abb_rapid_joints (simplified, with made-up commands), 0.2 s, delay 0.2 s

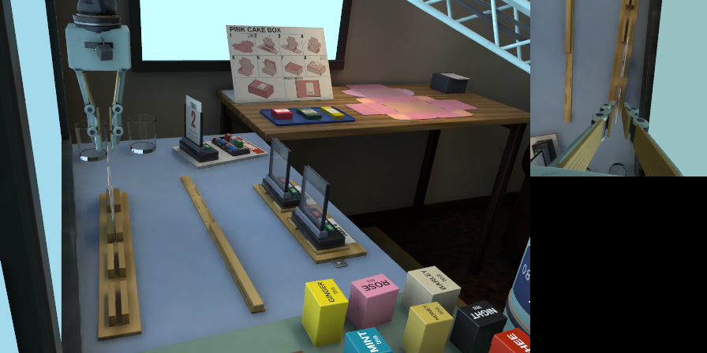R joints 13 60 48 0 72 -118, 1054 -229 1035, 0 0 -100, 97 26 0, 17. Torso joints 163. Base. Camera 771 753 1402, -7 -91 -41, -100 5 7
MoveAbsJ [12.6,60.2,47.6,0.1,71.9,-117.8], v10, fine, tool0;
g_MoveTo 17.5;
Set_torso [162.9];
Set_base [0.0,0.0,0.0];

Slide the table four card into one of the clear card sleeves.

MoveAbsJ [12.6,61.0,48.7,0.1,70.1,-117.8], v80, fine, tool0;
Set_base [-0.1,-0.1,0.0];
